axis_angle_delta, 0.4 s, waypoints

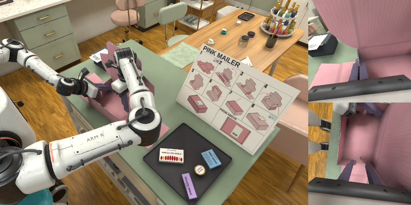R 509 -106 81, 2 0 -100, 100 0 2, 46. L 561 110 22, 82 -1 -57, -1 -100 0, 3. Base. Camera 108 -594 776, 51 45 -74, 66 -75 0

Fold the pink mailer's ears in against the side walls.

right position: 0.0 -0.1 -0.1; rotation: -0.21 0.30 -0.93 1.5; gripper: 3.9
left position: 0.1 2.8 -0.7; rotation: -0.01 -0.97 -0.23 1.6; gripper: 0.0
base: 0.0 0.0 0.0
